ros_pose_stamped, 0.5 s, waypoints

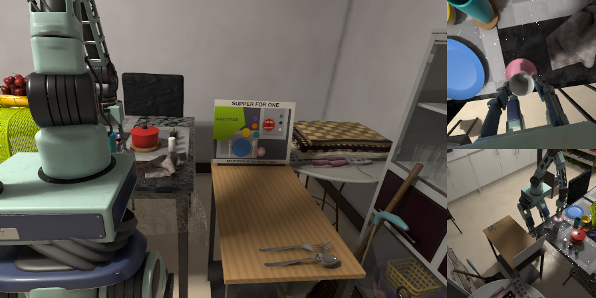R 343 32 843, -1 -1 -100, 10 -100 1, 57. Base. Camera -494 -247 1248, 91 -12 -41, -10 -99 6
pose: {position: {x: 0.3427, y: 0.0321, z: 0.8426}, orientation: {x: 0.999, y: 0.049, z: -0.006, w: 0.003}}
gripper: {position: 0.0569}
base: {forward: 0.0000, left: 0.0000, turn_left: 0.000}

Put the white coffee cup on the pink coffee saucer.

pose: {position: {x: 0.3434, y: 0.0326, z: 0.8273}, orientation: {x: 0.999, y: 0.050, z: -0.005, w: 0.002}}
gripper: {position: 0.0450}
base: {forward: 0.0001, left: 0.0000, turn_left: 0.000}
